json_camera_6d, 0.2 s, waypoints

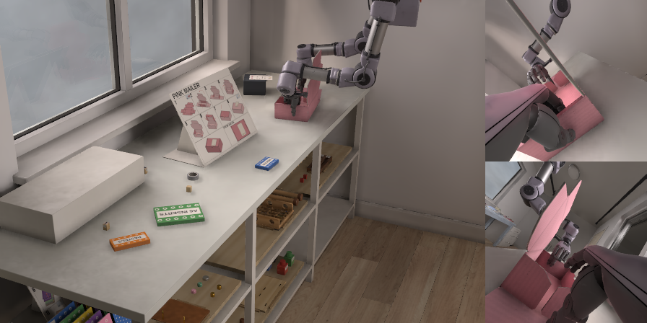R 265 -335 3096, -18 95 -27, -23 -30 -92, 91, tips 15 -6 124, 25 99 126, 5 100 126, -16 100 122, -38 95 107. L 231 -221 2898, 2 81 58, -29 56 -77, 8, tips 15 -34 124, 21 -56 124, 5 -58 124, -12 -45 57, -28 -40 51. Base. Camera 1793, 1 -91 -41
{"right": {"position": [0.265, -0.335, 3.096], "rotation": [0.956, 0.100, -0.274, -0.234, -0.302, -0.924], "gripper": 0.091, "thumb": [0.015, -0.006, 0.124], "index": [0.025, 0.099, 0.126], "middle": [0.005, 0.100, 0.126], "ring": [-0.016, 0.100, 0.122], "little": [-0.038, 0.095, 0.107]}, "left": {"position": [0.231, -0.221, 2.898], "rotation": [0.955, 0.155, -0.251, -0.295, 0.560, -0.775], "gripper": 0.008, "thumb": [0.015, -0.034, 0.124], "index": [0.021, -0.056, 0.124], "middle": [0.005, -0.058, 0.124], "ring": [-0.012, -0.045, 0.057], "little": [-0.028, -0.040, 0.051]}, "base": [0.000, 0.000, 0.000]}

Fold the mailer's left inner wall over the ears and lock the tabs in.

{"right": {"position": [0.291, -0.368, 3.114], "rotation": [0.956, 0.115, -0.269, -0.235, -0.246, -0.940], "gripper": 0.093, "thumb": [0.015, -0.007, 0.124], "index": [0.025, 0.100, 0.126], "middle": [0.005, 0.101, 0.125], "ring": [-0.015, 0.100, 0.122], "little": [-0.038, 0.097, 0.105]}, "left": {"position": [0.236, -0.209, 2.900], "rotation": [0.957, 0.123, -0.263, -0.286, 0.557, -0.780], "gripper": 0.000, "thumb": [0.015, -0.037, 0.123], "index": [0.021, -0.053, 0.122], "middle": [0.005, -0.058, 0.124], "ring": [-0.012, -0.045, 0.058], "little": [-0.027, -0.040, 0.051]}, "base": [0.000, 0.000, 0.000]}
